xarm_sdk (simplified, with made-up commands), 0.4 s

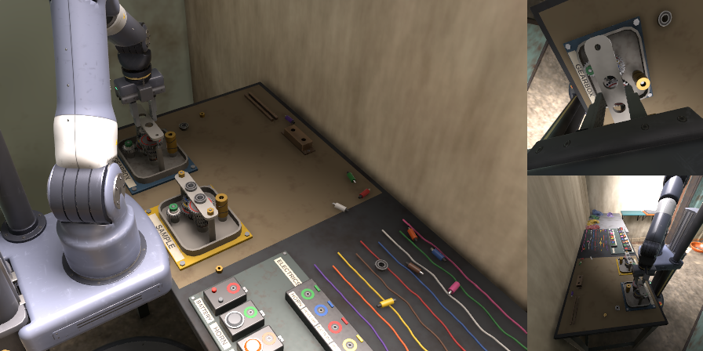R 294 345 140, 0 0 -100, 100 0 0, 33. Base. Camera -48 -752 939, 40 63 -67, 85 -53 1
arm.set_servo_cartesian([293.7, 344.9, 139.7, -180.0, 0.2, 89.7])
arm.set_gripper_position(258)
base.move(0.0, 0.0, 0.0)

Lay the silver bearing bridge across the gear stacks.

arm.set_servo_cartesian([293.5, 345.4, 136.6, -179.8, 0.2, 89.9])
arm.set_gripper_position(3)
base.move(-0.1, -0.1, 0.0)
